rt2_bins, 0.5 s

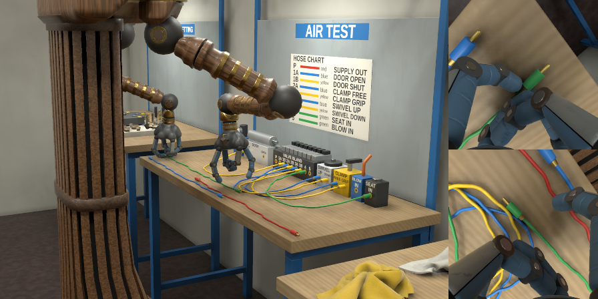R 426 -87 58, 1 -17 -99, -5 98 -17, 0, tips 0 35 114, 65 0 179, 0 -8 137, -64 0 179. L 414 595 0, -1 17 -98, -5 98 17, 0, tips 0 -35 115, 16 0 162, 0 6 140, -16 0 162. Base. Camera -643 -2087 628, 45 87 -20, 89 -46 0

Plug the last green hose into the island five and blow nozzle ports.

0 128 128 128 128 128 128 255 128 128 128 128 128 128 128 128 128 128 128 128 128 129 126 128 128 128 255 128 128 128 121 127 121 128 128 128 135 127 121 128 128 128
